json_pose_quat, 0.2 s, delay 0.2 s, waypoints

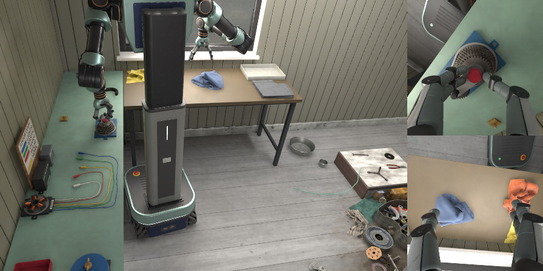R 351 -380 270, 0 0 -100, 0 100 0, 126, tips 0 -75 146, 12 74 147, -12 74 147. L 94 282 84, 1 -3 -100, -50 87 -3, 29, tips 0 23 145, 12 -22 147, -12 -24 146. Base. Camera -1403 370 1123, 72 -34 -61, -37 -93 8
{"right": {"position": [0.351, -0.380, 0.270], "rotation": [0.001, 0.000, -1.000, -0.001], "gripper": 0.126, "thumb": [0.000, -0.075, 0.146], "index": [0.012, 0.074, 0.147], "middle": [-0.012, 0.074, 0.147]}, "left": {"position": [0.094, 0.282, 0.084], "rotation": [0.003, -0.258, 0.966, -0.014], "gripper": 0.029, "thumb": [0.000, 0.023, 0.145], "index": [0.012, -0.022, 0.147], "middle": [-0.012, -0.024, 0.146]}, "base": [0.000, 0.000, 0.000]}

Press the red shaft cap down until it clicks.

{"right": {"position": [0.351, -0.379, 0.271]}, "left": {"position": [0.093, 0.284, 0.082], "rotation": [0.000, -0.258, 0.966, -0.011], "gripper": 0.007, "thumb": [0.000, 0.020, 0.145], "index": [0.012, -0.017, 0.147], "middle": [-0.012, -0.015, 0.147]}}
